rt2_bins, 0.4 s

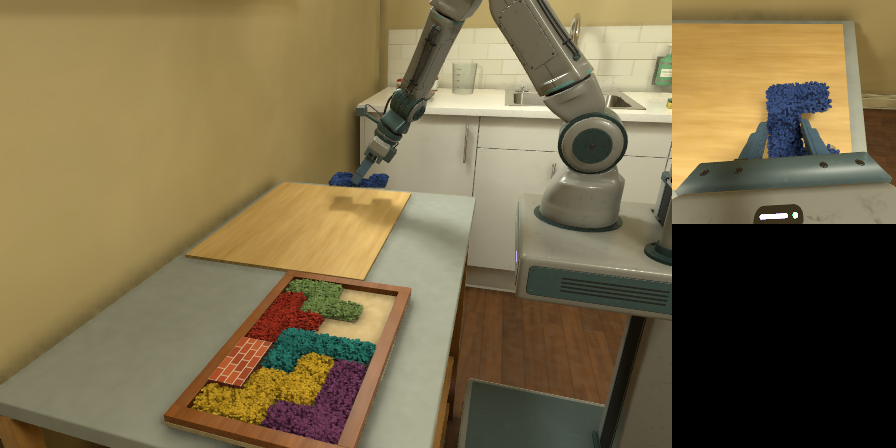R 569 -139 89, 55 7 -83, 14 -99 1, 47. Base. Camera 222 1031 469, 31 -87 -39, -95 -32 -2

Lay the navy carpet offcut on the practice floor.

0 102 203 129 129 128 182 168 128 128 128
